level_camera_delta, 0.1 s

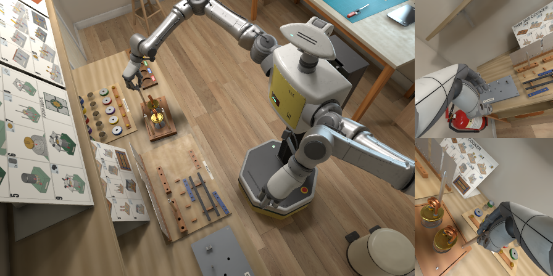R -456 1027 957, 1 100 1, -71 1 -71, 3, tips 17 39 133, 26 56 135, 7 60 134, -11 47 60. L 132 807 272, 0 100 0, 76 0 65, 35, tips 14 -25 134, 26 -77 136, 7 -77 135, -11 -43 71. Base. Camera 2061, -7 85 52, 100 8 0

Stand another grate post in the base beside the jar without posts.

R500502500500537501497t494514495i498494498m499492497r500500500 L499500500500500500499t499500500i500501500r500500500 B500500500
